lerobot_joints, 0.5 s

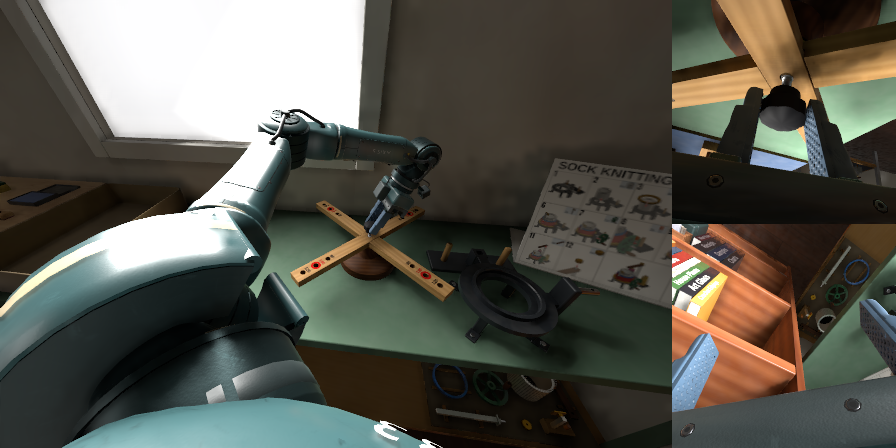R joints -24 139 53 89 -45 104 -143, 398 -257 405, 0 0 -100, 0 100 0, 110. L joints 106 49 -116 79 -78 107 -5, 452 387 127, -40 23 -89, -51 -86 1, 33. Torso joints 335. Base. Head 52 36. Camera 83 69 478, 49 64 -59, 79 -61 0
{"right_j1.pos": -24.2, "right_j2.pos": 139.0, "right_j3.pos": 52.7, "right_j4.pos": 89.0, "right_j5.pos": -45.2, "right_j6.pos": 103.9, "right_j7.pos": -142.6, "right_grip.pos": 100, "left_j1.pos": 106.5, "left_j2.pos": 49.0, "left_j3.pos": -116.0, "left_j4.pos": 78.7, "left_j5.pos": -78.5, "left_j6.pos": 106.6, "left_j7.pos": -5.3, "left_grip.pos": 30, "t1.pos": 334.7, "forward.pos": 0.0, "left.pos": 0.0, "turn_left.pos": 0.0, "pan.pos": 52.2, "tilt.pos": 36.1}

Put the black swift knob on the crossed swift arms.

{"right_j1.pos": -24.2, "right_j2.pos": 139.0, "right_j3.pos": 52.7, "right_j4.pos": 89.1, "right_j5.pos": -45.2, "right_j6.pos": 103.9, "right_j7.pos": -142.6, "right_grip.pos": 100, "left_j1.pos": 105.6, "left_j2.pos": 49.0, "left_j3.pos": -116.1, "left_j4.pos": 78.7, "left_j5.pos": -78.8, "left_j6.pos": 105.8, "left_j7.pos": -5.2, "left_grip.pos": 0, "t1.pos": 334.8, "forward.pos": 0.0, "left.pos": 0.0, "turn_left.pos": 0.0, "pan.pos": 52.2, "tilt.pos": 36.1}
